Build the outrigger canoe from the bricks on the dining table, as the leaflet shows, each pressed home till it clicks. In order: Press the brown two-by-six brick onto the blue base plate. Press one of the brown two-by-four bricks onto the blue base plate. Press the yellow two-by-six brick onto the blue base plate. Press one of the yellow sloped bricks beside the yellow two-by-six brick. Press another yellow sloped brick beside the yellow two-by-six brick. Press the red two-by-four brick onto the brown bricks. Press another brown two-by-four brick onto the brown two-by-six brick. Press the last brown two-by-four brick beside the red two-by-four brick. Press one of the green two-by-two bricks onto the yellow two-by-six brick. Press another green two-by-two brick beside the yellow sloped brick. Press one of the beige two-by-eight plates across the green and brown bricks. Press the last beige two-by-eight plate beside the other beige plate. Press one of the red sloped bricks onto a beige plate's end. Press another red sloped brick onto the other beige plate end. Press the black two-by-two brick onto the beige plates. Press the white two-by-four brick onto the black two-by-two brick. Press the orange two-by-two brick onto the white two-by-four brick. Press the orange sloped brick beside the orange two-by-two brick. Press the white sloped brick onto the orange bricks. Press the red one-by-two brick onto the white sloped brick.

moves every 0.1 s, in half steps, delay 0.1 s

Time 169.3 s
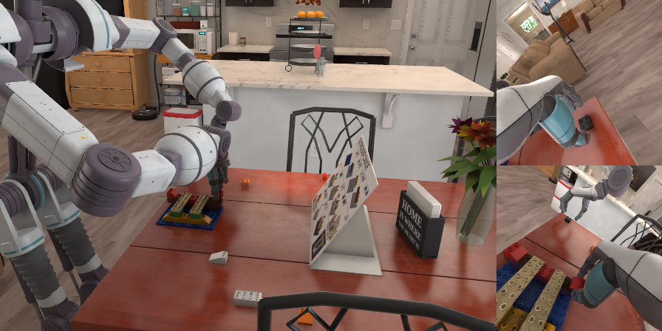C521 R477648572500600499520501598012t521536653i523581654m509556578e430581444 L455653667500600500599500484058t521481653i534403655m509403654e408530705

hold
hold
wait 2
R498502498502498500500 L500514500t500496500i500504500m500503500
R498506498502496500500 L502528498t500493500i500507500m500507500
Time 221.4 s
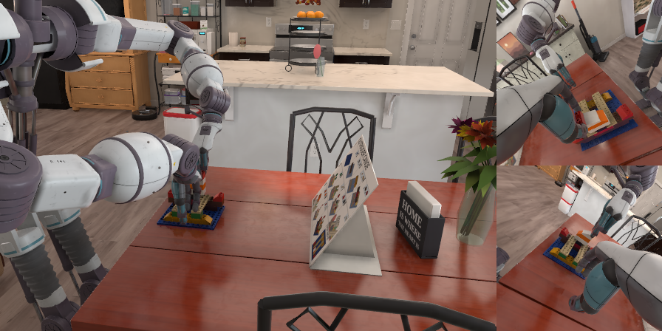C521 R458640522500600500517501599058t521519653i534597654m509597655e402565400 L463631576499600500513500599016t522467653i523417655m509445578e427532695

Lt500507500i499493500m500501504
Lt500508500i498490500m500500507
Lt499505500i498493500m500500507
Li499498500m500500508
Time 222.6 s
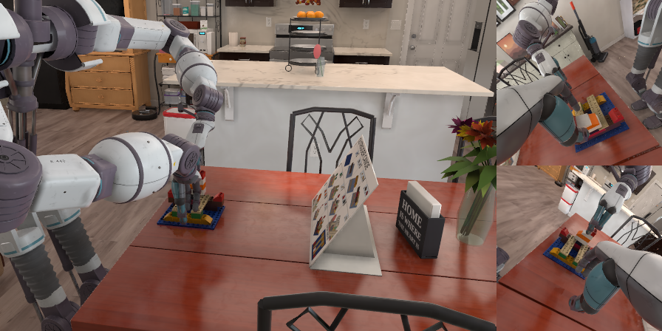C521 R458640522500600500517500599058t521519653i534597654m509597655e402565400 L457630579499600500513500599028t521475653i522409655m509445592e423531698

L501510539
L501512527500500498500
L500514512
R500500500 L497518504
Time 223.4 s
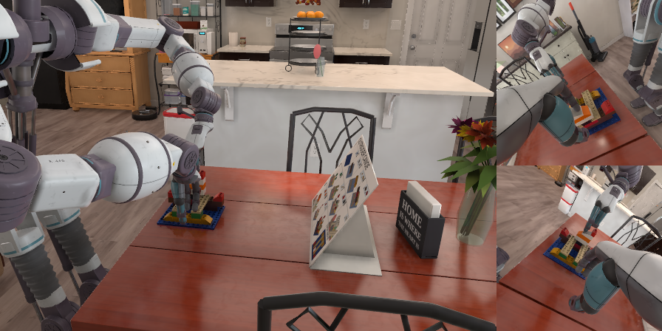C521 R457640522500600500517500599058t521519653i534597654m509597655e402565401 L456633586501600498513501599027t521475653i522411654m509445592e416529701

L501512504i499496501
L501502504
L499490504i499495501
L498478502
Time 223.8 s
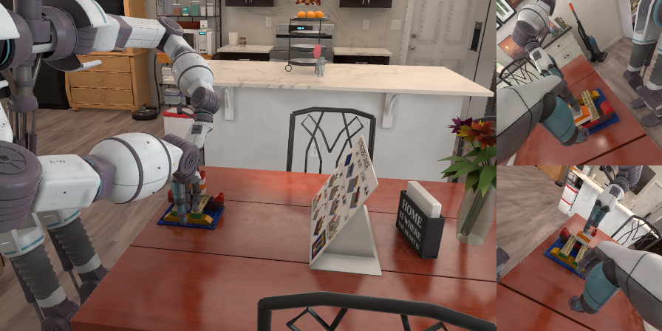C521 R457640522500600500517500599058t521519653i534597654m509597655e402565401 L455633586500600498513502599027t521475653i522410654m509445592e416529701

L498478500i500499500
Li500501500
Li500502500
hold
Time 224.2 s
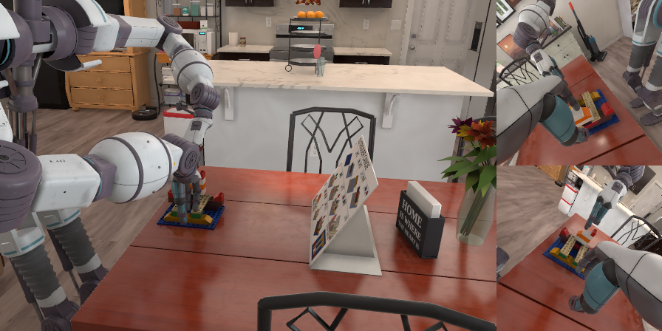C521 R457640522500600500517501598058t521519653i534597654m509597655e402565400 L455630586500600500513500599029t521475653i522407655m509445592e415528702

hold
hold
L501474516t500502500i500499500
L505450538t500505500i500495500
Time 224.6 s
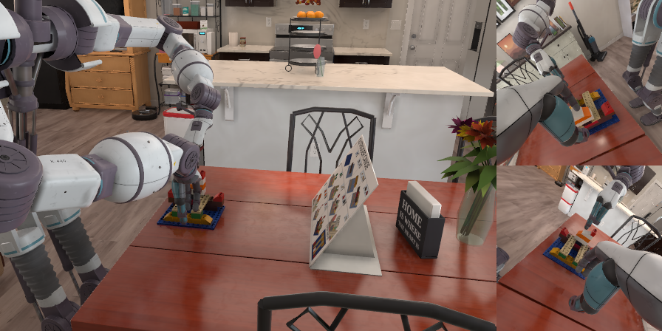C521 R458640522500600500517501598058t521519653i534597654m509597655e402565400 L455630586500600500513500599028t521475653i522408655m509445592e415528702

L511438573t500509500i500492500
L515446605t500511500i500490500
L519458628t500512500i500489500e405464529
L519470628t500511500i500489500e412474522
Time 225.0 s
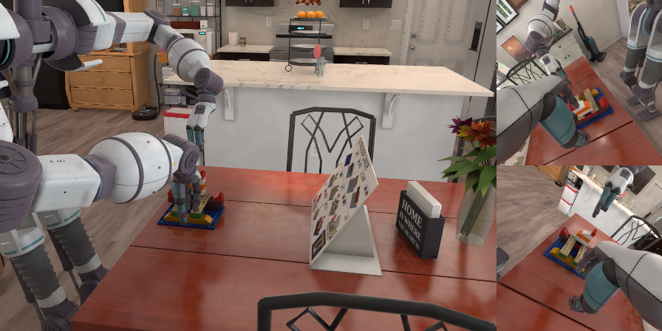C521 R458640522500600500517500599058t521519653i534597654m509597655e402565401 L458618603501600500513500599042t521485653i522399655m509445592e402522707

L516486599t500511500i500489500e441484513
L512496565t500511500i500489500e468490506
L506502532t500509500i500492500e485498503
hold
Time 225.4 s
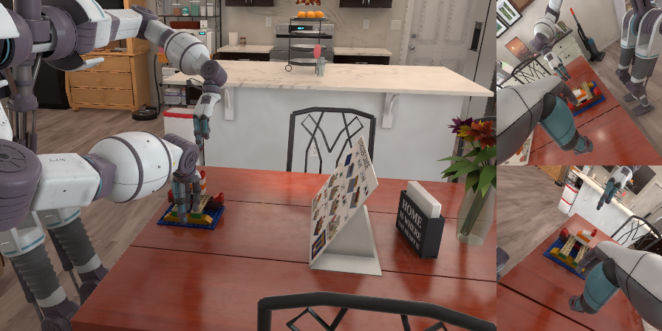C521 R457640522500600499517501598058t521519653i534597654m509597655e402565401 L460615621501600499513501599063t521499653i522385655m509445592e389517711

hold
hold
hold
hold
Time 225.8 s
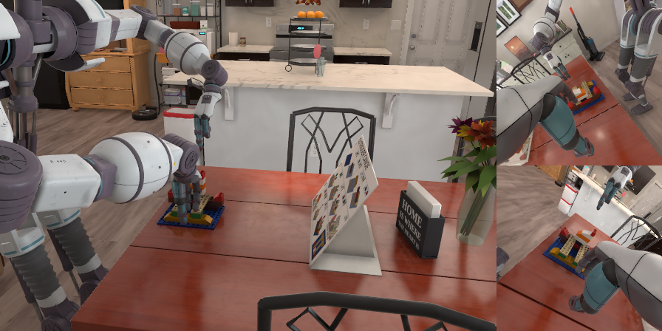C521 R458640522500600500517501598058t521519653i534597654m509597655e403565400 L461615621500600500513500599069t521503653i522382655m509445592e388518711

hold
hold
hold
hold
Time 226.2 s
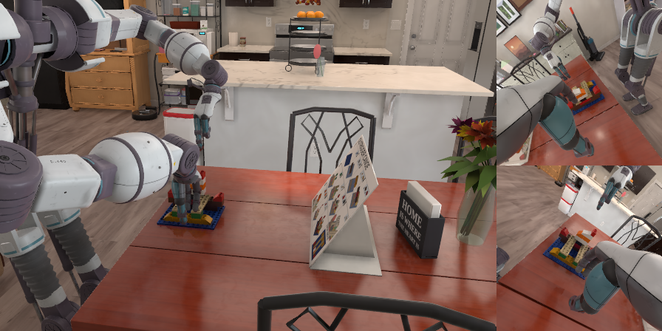C521 R458640522500600500517501599058t521519653i534597654m509597655e403565400 L461615621500600500513500599069t521503653i522382655m509445592e388518711

hold
hold
hold
hold
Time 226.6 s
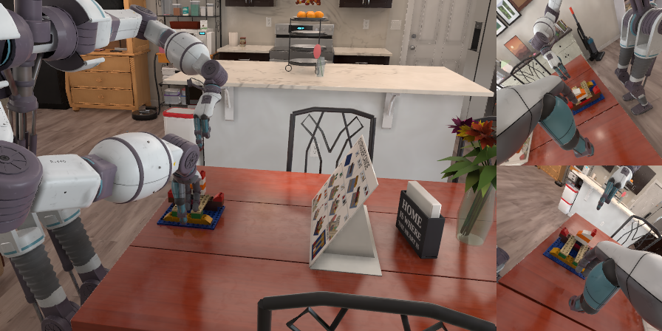C521 R458640522500600500517501599058t521519653i534597654m509597655e403565400 L461615621500600500513500599069t521503653i522382655m509445592e388518711

done
